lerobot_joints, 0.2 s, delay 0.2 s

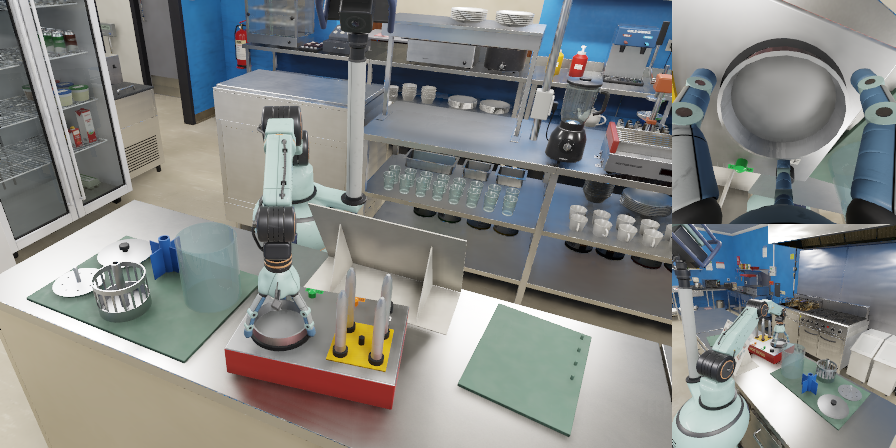R joints -26 51 57 -2 68 120, 587 293 115, 0 0 -100, -5 -100 0, 142, tips 0 -80 147, 69 39 147, -70 40 147. Torso joints 318. Base. Camera 1300 720 852, -80 -33 -50, -40 91 3
{"j1.pos": -26.5, "j2.pos": 50.6, "j3.pos": 56.9, "j4.pos": -1.9, "j5.pos": 68.4, "j6.pos": 120.1, "grip.pos": 100, "thumb_x.pos": 0.0, "thumb_y.pos": -80.4, "thumb_z.pos": 147.2, "index_x.pos": 69.1, "index_y.pos": 39.4, "index_z.pos": 147.1, "middle_x.pos": -70.1, "middle_y.pos": 39.8, "middle_z.pos": 147.1, "t1.pos": 317.6, "forward.pos": 0.0, "left.pos": 0.0, "turn_left.pos": 0.0}

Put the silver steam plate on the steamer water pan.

{"j1.pos": -26.5, "j2.pos": 50.5, "j3.pos": 56.8, "j4.pos": -1.9, "j5.pos": 68.7, "j6.pos": 120.1, "grip.pos": 100, "thumb_x.pos": 0.0, "thumb_y.pos": -81.6, "thumb_z.pos": 147.2, "index_x.pos": 70.0, "index_y.pos": 40.1, "index_z.pos": 147.3, "middle_x.pos": -70.3, "middle_y.pos": 40.0, "middle_z.pos": 146.2, "t1.pos": 317.6, "forward.pos": 0.0, "left.pos": 0.1, "turn_left.pos": 0.0}
